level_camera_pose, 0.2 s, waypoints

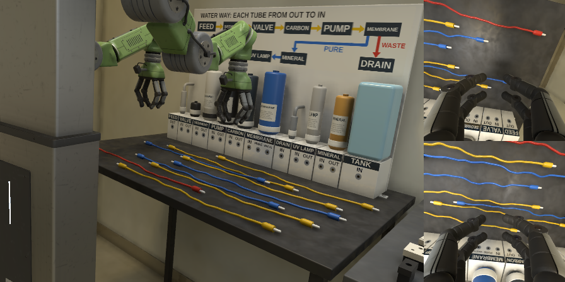R 82 175 1162, 0 100 0, -85 0 53, 28, tips 18 -22 147, 18 22 146, -18 22 147, -18 -22 147. L -208 175 1340, 0 100 0, -85 0 52, 27, tips 18 22 147, 18 -21 147, -18 -22 147, -18 22 147. Base. Camera 351, 2 21 98, 100 -9 0
R520544541500600500415500553028t500500500i500500500m500500500r500500500 L448544585500600500415500552027t500500500i500500500m500500500r500500500 B500500500

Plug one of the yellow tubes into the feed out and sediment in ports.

R522545539500600500421500561028i500501500m500500499r500500499 L449545585500600500411500546027i500499501
